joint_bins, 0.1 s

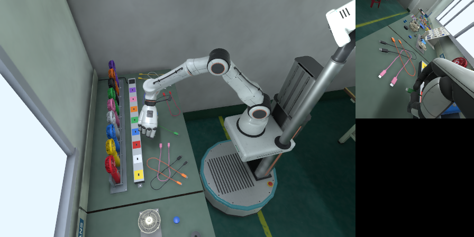R joints 25 39 89 -110 -76 68, 660 -113 72, 18 4 -98, 21 97 8, 0, tips 25 53 154, 26 81 156, 9 62 97, -14 59 86, -30 57 78. Torso joints 479. Base. Camera 675 661 1137, -15 -62 -77, -97 24 -1

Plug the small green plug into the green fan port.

127 131 125 130 131 113 0 128 128 128 128 128 128 128 128 128 128 128 128 128 128 128 128 128 128 128
